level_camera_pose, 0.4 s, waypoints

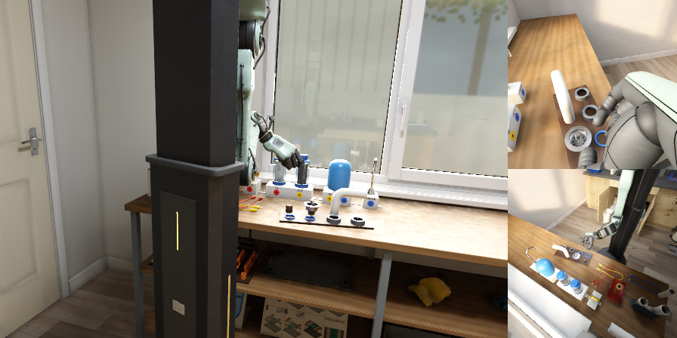R 177 312 1416, 35 81 47, 71 10 -70, 20, tips 22 28 129, 23 82 130, 8 53 90, -13 49 80. Base. Camera 542, 1 23 97, 100 -4 0
R544578604535581547571510430020t500500500i500500500m500500500r500500500 B500500500

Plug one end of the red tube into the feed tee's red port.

R520588628528583549583505444015t500506500i500497500
